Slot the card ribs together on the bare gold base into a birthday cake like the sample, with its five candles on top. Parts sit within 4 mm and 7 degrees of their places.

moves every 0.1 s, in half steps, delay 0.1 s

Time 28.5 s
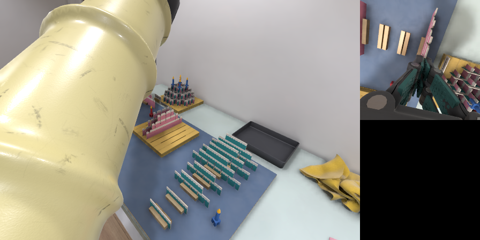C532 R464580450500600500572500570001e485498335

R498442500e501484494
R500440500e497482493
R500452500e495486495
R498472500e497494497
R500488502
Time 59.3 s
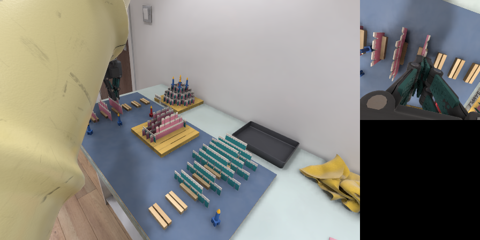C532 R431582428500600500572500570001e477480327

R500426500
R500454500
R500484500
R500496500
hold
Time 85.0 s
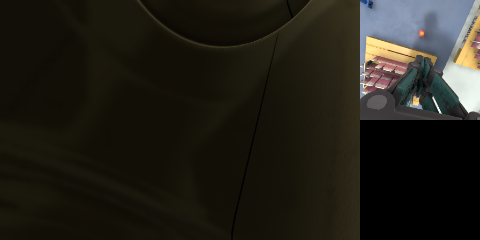C532 R486580412500600500572500570001e518468310

R500542500
R500540500
R498538500
R498528500
R500514500
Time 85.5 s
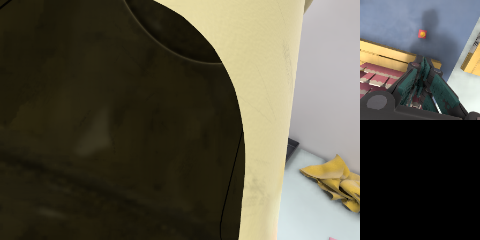C532 R486592412500600500572500570001e517474314

R500504498
hold
hold
hold
R500500500500500500514
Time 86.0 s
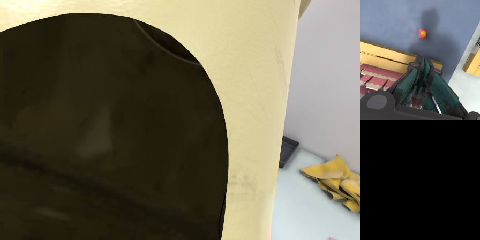C532 R486593412500600500572500570001e517474314

R500500500500500500503
hold
hold
hold
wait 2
R498486500
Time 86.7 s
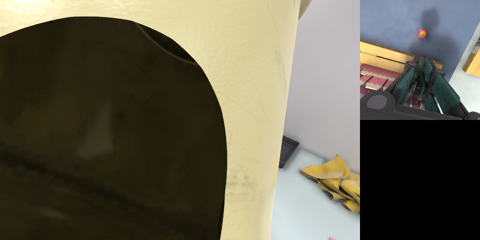C532 R486593412500600500572500570008e517474314

R498470500
R500446500
R500426498e507472477
R504418491
R509420477500500500514
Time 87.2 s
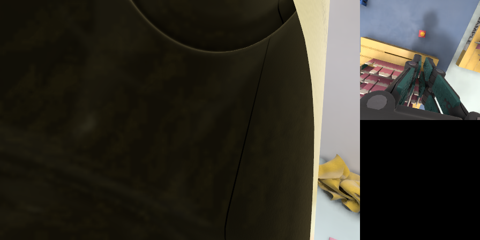C532 R486582412500600500572500570008e518469310

R513440452
R523464427
R530482413
R532494407e545462430
R532500403
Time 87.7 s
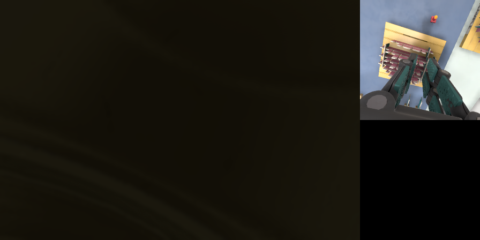C532 R491568397500600501572499570022e524456295

R532502403
R532510403
R530520406
R531540411e534492450
R529556416
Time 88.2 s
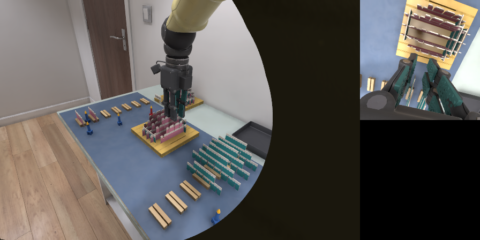C532 R500570371500600501572499570022e535447276

R526564422
R522564429
R517550444
R512534464
R504516482
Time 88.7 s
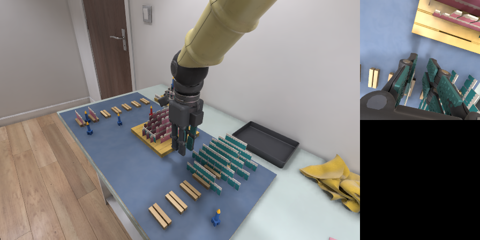C532 R507586351500600500572500570022e540447269

hold
hold
hold
R500510500
R498522500
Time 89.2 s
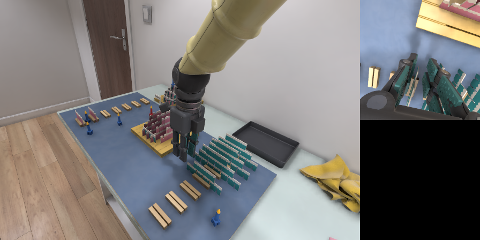C532 R508588348500600500572500570022e541447269

R498532500e503514521
R498534500
R500528500
R500518500
hold
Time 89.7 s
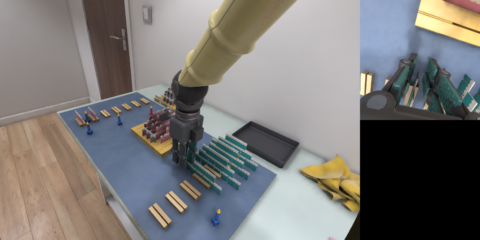C532 R508596348500600500572500570022e540450274

hold
R500500500500500500478
hold
hold
hold
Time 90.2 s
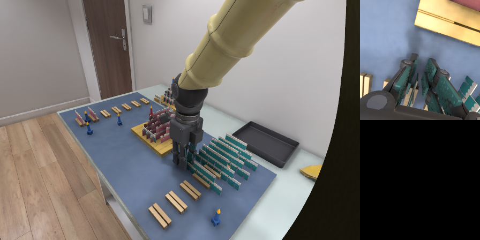C532 R508597348500600500572500570010e540451275

hold
hold
R498496500
R498486500
R498468500
R500436500
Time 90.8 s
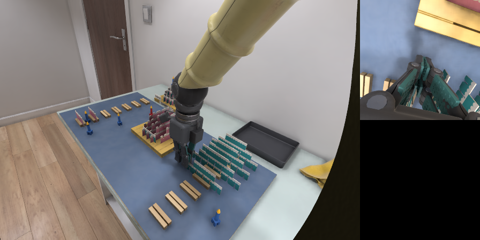C532 R508595349500600500572500570001e540449273

R500412500
R498418500
R498440500e508488463
R500468502
hold
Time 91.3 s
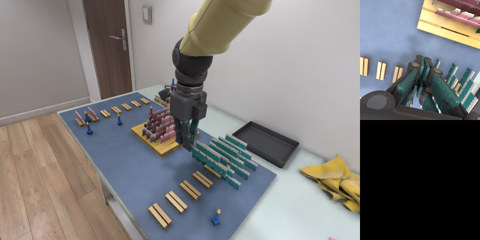C532 R508577348500600500572500570001e542444261

R502498500
hold
R500500500
hold
R498500502
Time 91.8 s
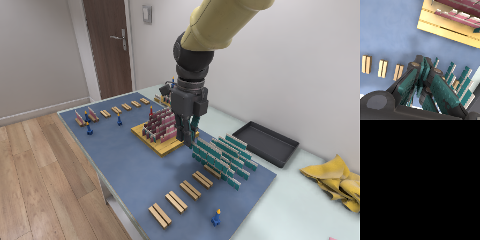C532 R508576348500600500572500570001e542444261

R495500503
hold
hold
hold
R491486510
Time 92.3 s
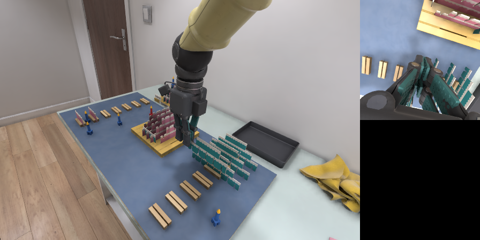C532 R508576349500600500572500570001e542444261

R478470526
R461450544
R450440558
R441446569
R436460576
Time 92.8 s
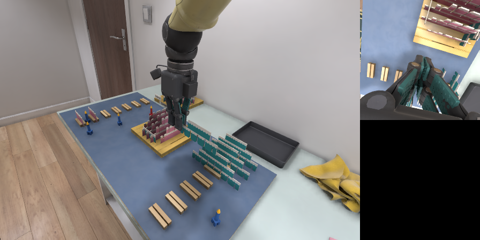C532 R500566358500600500572500570001e536442265

R433480579e456512566
R430498580e454520574
R430518580e449526579
R431534579e446534582
R436554572
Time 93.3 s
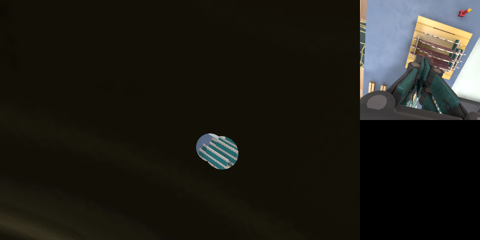C532 R481562379500600499572500570001e522446283

R447564562
R461556546
R474540531
R487520513
hold
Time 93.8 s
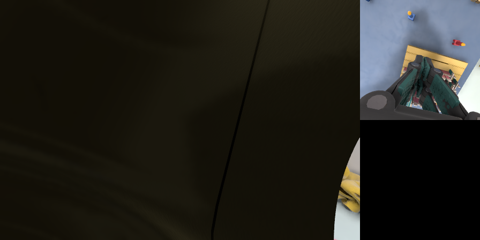C532 R468576394500600499572500570001e511456301

hold
R502498500
R502500500
R502504500
R502512500
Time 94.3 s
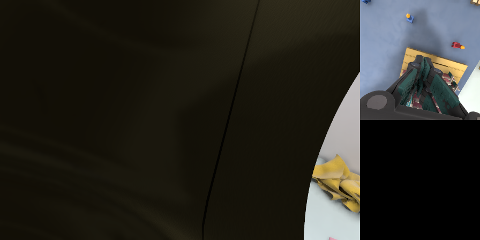C532 R468577395500600500572500570001e510456302

R502524500
R502536500
R500542500
R500542500
R498540500e502520517
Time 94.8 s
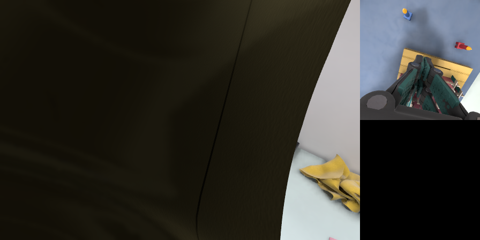C532 R468584395500600500572500570001e510459305

R498538498
R498530500
R498516500
hold
hold
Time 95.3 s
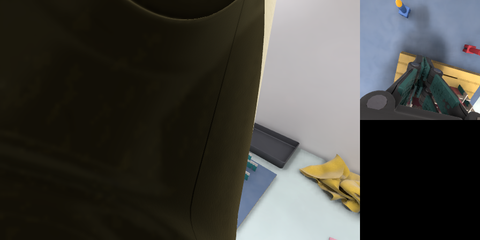C532 R468593395500600500572500570001e510463309

R500500500
hold
hold
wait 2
R500498498
hold
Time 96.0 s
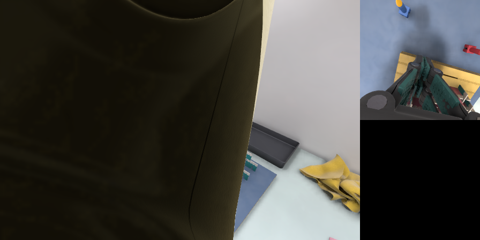C532 R468593395500600500572500570001e510463309

hold
R500500500
hold
R500500500500500500514
R500500500500500500503
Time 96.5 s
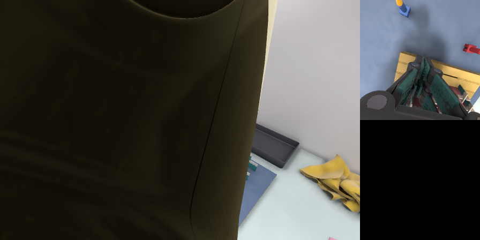C532 R468593395500600500572500570001e510463308

hold
hold
hold
hold
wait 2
R500486500
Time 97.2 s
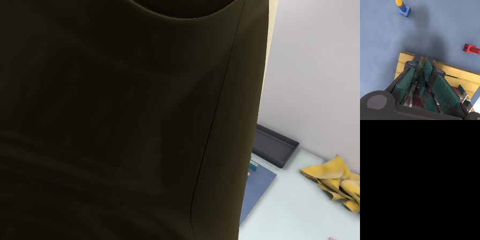C532 R468593395500600500572500570008e510463309

R500470500
R500446500
R498430500
R487436503
R472454508500500500514
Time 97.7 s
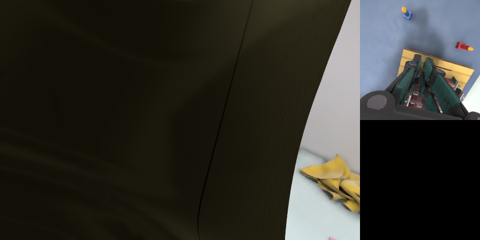C532 R468582395500600500572500570008e510458304

R447478519
R424492526e454510529
R409500529e445518535
R403500529e435518534
R401500531e431520533
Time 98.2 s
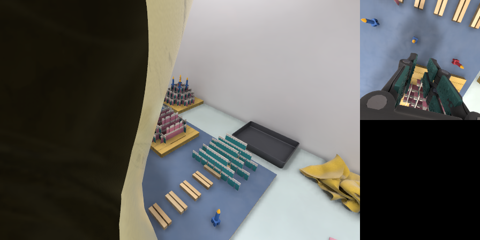C532 R449576401500600500572500570022e496459310

R400500533e431522533
R399502530e429528533
R401506531
R403520529
R412534525
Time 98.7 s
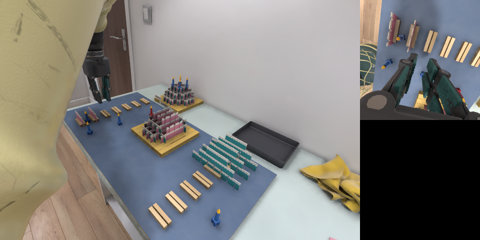C532 R424576408500600500572500570022e480465317

R438536521
R462528512
R485514505
hold
R500500500
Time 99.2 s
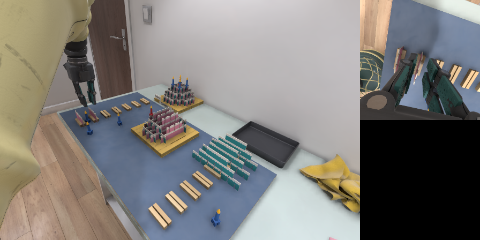C532 R409584413500600500572500570022e468473322

hold
R500502500500500500489
R500512500
R500524500
R502532500
R502534498
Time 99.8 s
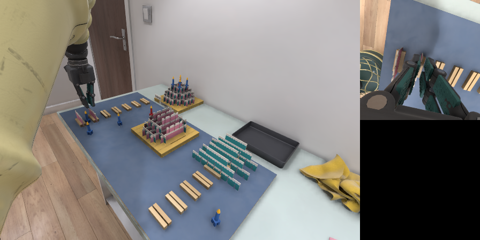C532 R409586413500600500572500570011e467475323

R500528498
R500518500
R500508500
hold
R498498500
